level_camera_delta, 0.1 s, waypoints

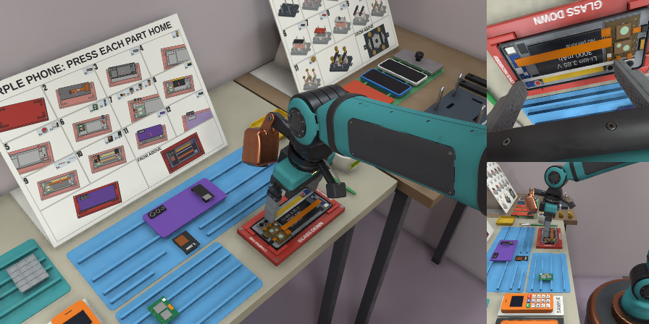R 94 671 623, -12 98 13, -73 0 -68, 106. Camera 702, 0 68 73, 100 0 0

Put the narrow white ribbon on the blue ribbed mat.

R470500540501500499497
